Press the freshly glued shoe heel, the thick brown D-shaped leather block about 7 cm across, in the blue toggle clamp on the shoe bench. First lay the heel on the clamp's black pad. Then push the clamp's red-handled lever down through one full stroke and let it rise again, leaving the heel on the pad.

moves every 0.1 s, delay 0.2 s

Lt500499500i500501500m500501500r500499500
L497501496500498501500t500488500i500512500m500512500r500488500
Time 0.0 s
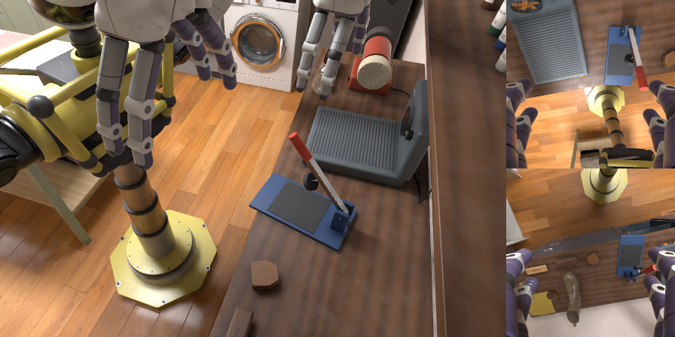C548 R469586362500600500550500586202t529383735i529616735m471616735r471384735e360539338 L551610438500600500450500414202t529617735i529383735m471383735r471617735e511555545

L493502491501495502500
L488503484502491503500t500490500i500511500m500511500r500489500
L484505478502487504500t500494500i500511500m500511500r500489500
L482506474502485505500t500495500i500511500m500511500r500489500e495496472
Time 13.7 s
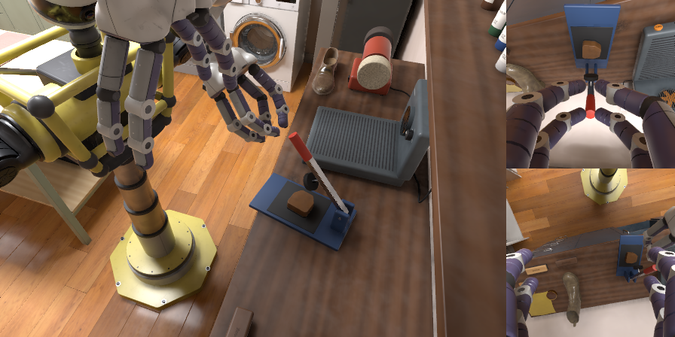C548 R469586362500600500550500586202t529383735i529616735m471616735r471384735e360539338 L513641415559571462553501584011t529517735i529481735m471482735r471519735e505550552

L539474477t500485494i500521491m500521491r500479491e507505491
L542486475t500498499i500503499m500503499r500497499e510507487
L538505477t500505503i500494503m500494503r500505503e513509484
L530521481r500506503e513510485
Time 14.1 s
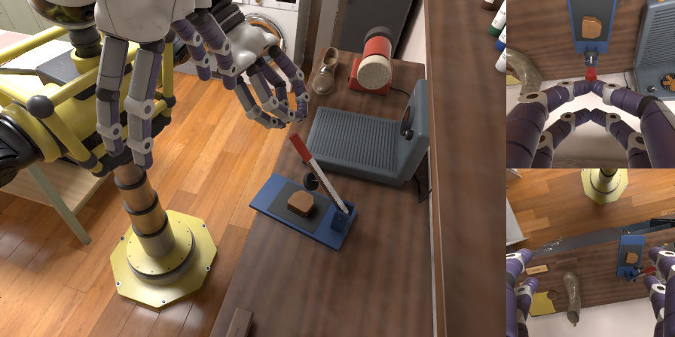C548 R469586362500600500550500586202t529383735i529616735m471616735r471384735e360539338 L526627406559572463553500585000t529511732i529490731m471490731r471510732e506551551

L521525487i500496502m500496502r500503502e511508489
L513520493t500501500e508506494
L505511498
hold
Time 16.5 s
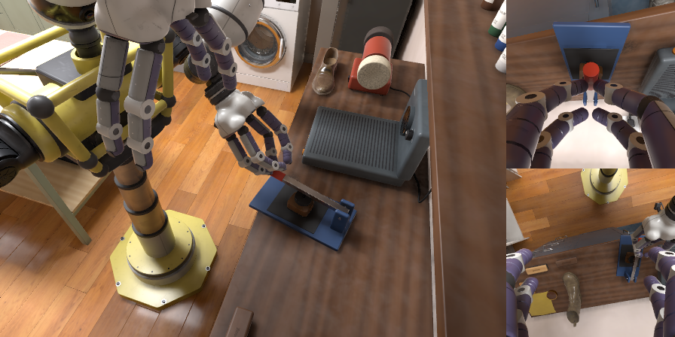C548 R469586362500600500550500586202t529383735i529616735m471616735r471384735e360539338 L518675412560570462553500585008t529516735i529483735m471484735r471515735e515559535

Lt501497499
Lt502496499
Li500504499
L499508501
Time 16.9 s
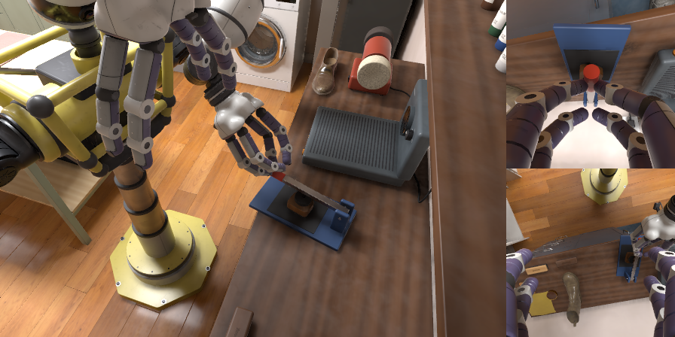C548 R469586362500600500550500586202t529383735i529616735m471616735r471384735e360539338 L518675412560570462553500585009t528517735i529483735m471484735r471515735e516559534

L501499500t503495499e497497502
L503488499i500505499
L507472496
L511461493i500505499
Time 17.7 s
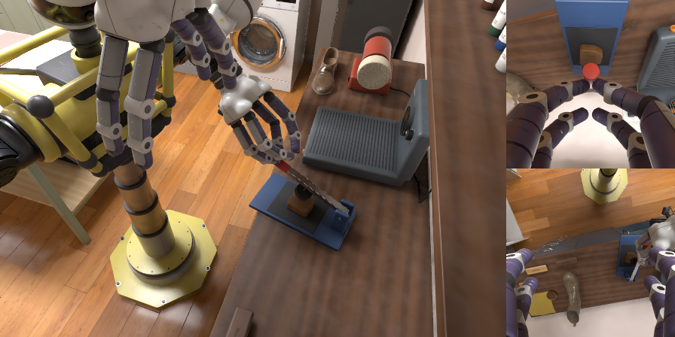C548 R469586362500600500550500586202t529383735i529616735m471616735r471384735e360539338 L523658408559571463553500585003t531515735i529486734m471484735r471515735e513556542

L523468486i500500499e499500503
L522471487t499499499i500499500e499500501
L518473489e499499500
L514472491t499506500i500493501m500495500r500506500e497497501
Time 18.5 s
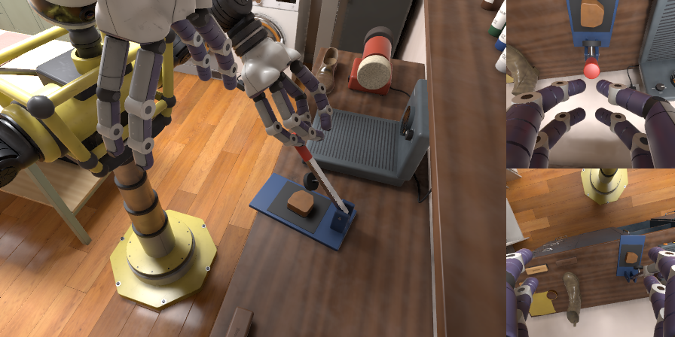C548 R469586362500600500550500586202t529383735i529616735m471616735r471384735e360539338 L536631400559572463553500585029t529528734i529474734m471474735r471526735e511555545

L478463514i500495500e483488514
L479466513e486490511
L482472511e496498506
L487480507e506505501
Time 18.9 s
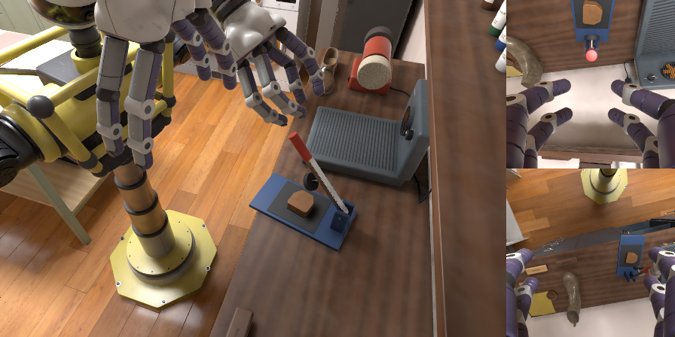C548 R469586362500600500550500586202t529383735i529616735m471616735r471384735e360539338 L527614406560571462553501585071t529548735i529452735m471453735r471547735e504550552

L495491503e506505498
Le503501498
hold
L500500500
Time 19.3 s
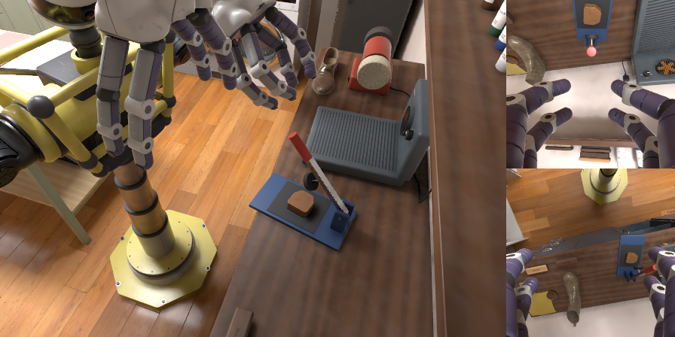C548 R469586362500600500550500586202t529383735i529616735m471616735r471384735e360539338 L522607409560571462553500585071t529548735i529452734m471452735r471547735e505551554

hold
L500500500
hold
hold
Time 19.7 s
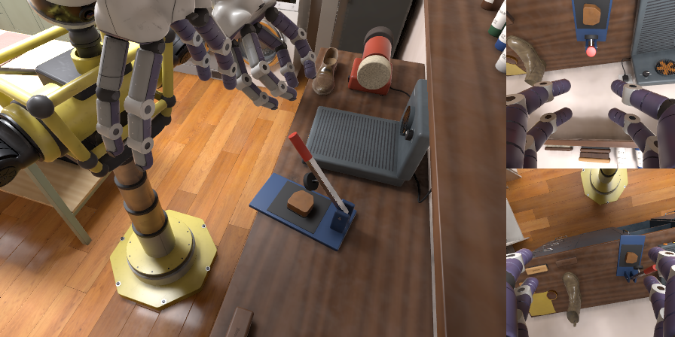C548 R469586362500600500550500586202t529383735i529616735m471616735r471384735e360539338 L522607409560571462553500585071t529548735i529452734m471452735r471547735e505550554

hold
hold
hold
hold
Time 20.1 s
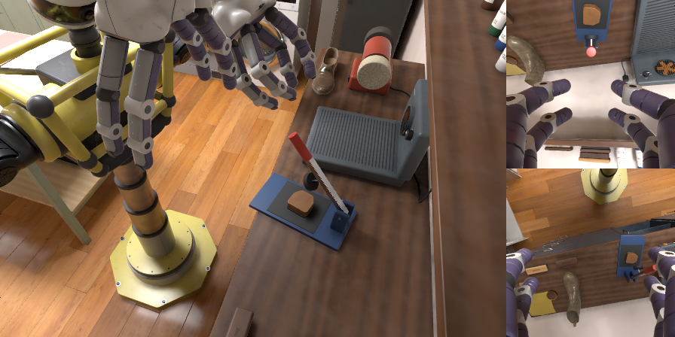C548 R469586362500600500550500586202t529383735i529616735m471616735r471384735e360539338 L522607409560571463553500585071t529548735i529452734m471452735r471547735e505550554

done
